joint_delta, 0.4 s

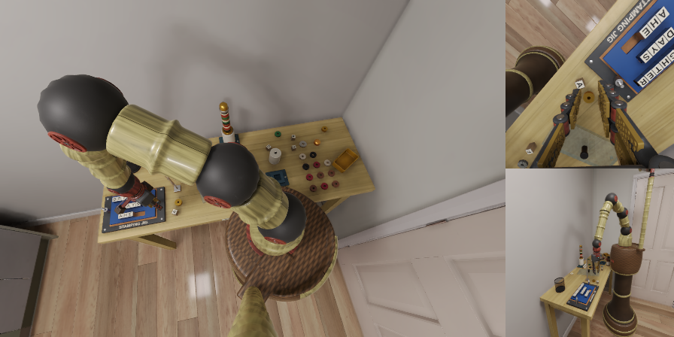R joints -23 32 22 106 -1 20 109, 504 196 164, 0 -1 -100, 100 8 0, 29. Torso joints 547. Camera 16 146 1070, 26 -34 -90, -79 -62 0

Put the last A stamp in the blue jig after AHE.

R519545544499510413318500
